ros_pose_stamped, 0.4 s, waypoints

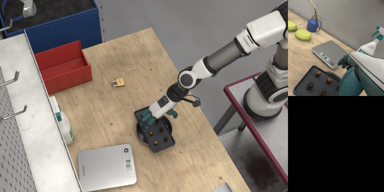R 778 -143 117, 3 9 -100, 100 0 3, 96, tips 15 -21 118, 21 115 119, 4 115 120, -13 116 116. Camera 1106 343 1300, -23 -45 -86, -91 41 3
pose: {position: {x: 0.7784, y: -0.1434, z: 0.1168}, orientation: {x: -0.705, y: -0.708, z: -0.041, w: 0.022}}
gripper: {position: 0.0960}
thumb: {thumb_x: 0.0149, thumb_y: -0.0212, thumb_z: 0.1178}
index: {index_x: 0.0210, index_y: 0.1149, index_z: 0.1192}
middle: {middle_x: 0.0038, middle_y: 0.1152, middle_z: 0.1199}
ring: {ring_x: -0.0126, ring_y: 0.1157, ring_z: 0.1164}

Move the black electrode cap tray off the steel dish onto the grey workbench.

pose: {position: {x: 0.7868, y: -0.1513, z: 0.0907}, orientation: {x: -0.705, y: -0.708, z: -0.041, w: 0.022}}
thumb: {thumb_x: 0.0149, thumb_y: -0.0172, thumb_z: 0.1208}
index: {index_x: 0.0210, index_y: 0.1089, index_z: 0.1222}
middle: {middle_x: 0.0038, middle_y: 0.1095, middle_z: 0.1236}
ring: {ring_x: -0.0126, ring_y: 0.1107, ring_z: 0.1194}
